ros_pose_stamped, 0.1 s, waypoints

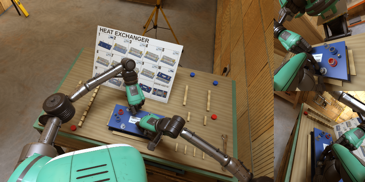R 395 -56 73, 0 0 -100, 46 89 0, 11, tips 17 28 106, 17 65 108, 6 43 74, -10 40 66, -22 39 59. L 504 39 72, 0 0 -100, 82 57 0, 10, tips 17 -29 106, 17 -65 108, 6 -43 74, -10 -40 66, -21 -39 60. Base. Camera 14 -89 907, 58 13 -81, 26 -96 4
right_pose: {position: {x: 0.3947, y: -0.0558, z: 0.0732}, orientation: {x: 0.239, y: 0.971, z: -0.001, w: 0.001}}
right_gripper: {position: 0.0107}
right_thumb: {thumb_x: 0.0165, thumb_y: 0.0285, thumb_z: 0.1064}
right_index: {index_x: 0.0175, index_y: 0.0650, index_z: 0.1081}
right_middle: {middle_x: 0.0063, middle_y: 0.0434, middle_z: 0.0741}
right_ring: {ring_x: -0.0098, ring_y: 0.0398, ring_z: 0.0660}
right_little: {little_x: -0.0215, little_y: 0.0395, little_z: 0.0592}
left_pose: {position: {x: 0.5036, y: 0.0394, z: 0.0720}, orientation: {x: -0.466, y: -0.885, z: -0.003, w: 0.000}}
left_gripper: {position: 0.0103}
left_thumb: {thumb_x: 0.0175, thumb_y: -0.0289, thumb_z: 0.1063}
left_index: {index_x: 0.0174, index_y: -0.0653, index_z: 0.1080}
left_middle: {middle_x: 0.0063, middle_y: -0.0431, middle_z: 0.0744}
left_ring: {ring_x: -0.0098, ring_y: -0.0403, ring_z: 0.0660}
left_little: {little_x: -0.0210, little_y: -0.0391, little_z: 0.0596}
base: {forward: 0.0000, left: 0.0000, turn_left: 0.000}

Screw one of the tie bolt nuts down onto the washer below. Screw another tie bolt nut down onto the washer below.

right_pose: {position: {x: 0.4142, y: -0.0676, z: 0.0729}, orientation: {x: 0.246, y: 0.969, z: 0.001, w: -0.001}}
right_gripper: {position: 0.0097}
right_thumb: {thumb_x: 0.0175, thumb_y: 0.0285, thumb_z: 0.1064}
right_index: {index_x: 0.0175, index_y: 0.0647, index_z: 0.1080}
right_middle: {middle_x: 0.0060, middle_y: 0.0436, middle_z: 0.0746}
right_little: {little_x: -0.0213, little_y: 0.0395, little_z: 0.0586}
left_pose: {position: {x: 0.5023, y: 0.0399, z: 0.0728}, orientation: {x: -0.466, y: -0.885, z: -0.003, w: -0.001}}
left_gripper: {position: 0.0100}
left_thumb: {thumb_x: 0.0173, thumb_y: -0.0288, thumb_z: 0.1064}
left_index: {index_x: 0.0172, index_y: -0.0656, index_z: 0.1078}
left_middle: {middle_x: 0.0062, middle_y: -0.0432, middle_z: 0.0737}
left_ring: {ring_x: -0.0098, ring_y: -0.0404, ring_z: 0.0653}
left_little: {little_x: -0.0207, little_y: -0.0391, little_z: 0.0597}
base: {forward: -0.0005, left: 0.0002, turn_left: 0.001}
